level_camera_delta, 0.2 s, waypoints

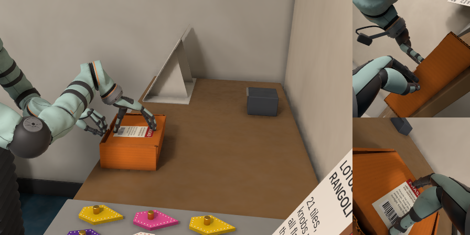R -116 475 1061, 6 100 1, 98 -6 18, 81, tips 13 -16 101, 18 91 103, 3 97 104. L -221 501 1095, 72 70 -3, -69 72 3, 1, tips 13 -33 105, 17 -46 106, 4 -46 105. Base. Camera 556, 1 38 92, 100 -2 0

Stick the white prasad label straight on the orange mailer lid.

R501503500500500500500t499507502i500499501m500498501 L501503494500503502499t500494499i500506499m500503500 B500500500
